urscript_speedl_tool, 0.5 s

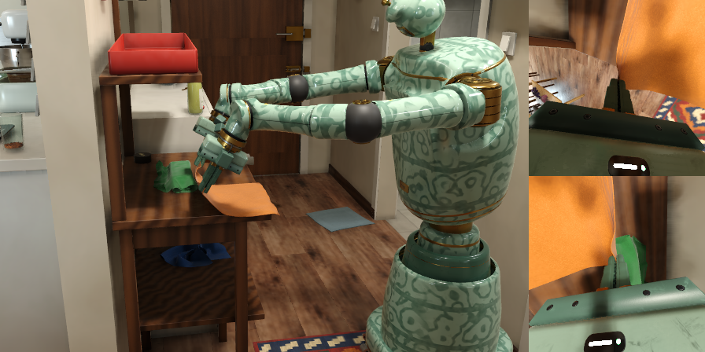R -184 464 1525, -45 86 -23, -85 -49 -18, 2. L -147 461 1307, -50 86 -3, 85 50 17, 2. Base. Camera 1324, 0 31 95, 100 0 0

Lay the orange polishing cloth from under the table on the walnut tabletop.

speedl(in_tool([0.007, -0.028, -0.046, -0.13, 0.01, -0.01]), a=5) # right
rq_move(255) # right
speedl(in_tool([0.003, 0.028, -0.048, 0.15, -0.01, 0.01]), a=5) # left
rq_move(255) # left
set_base([0.000, 0.000, 0.000])
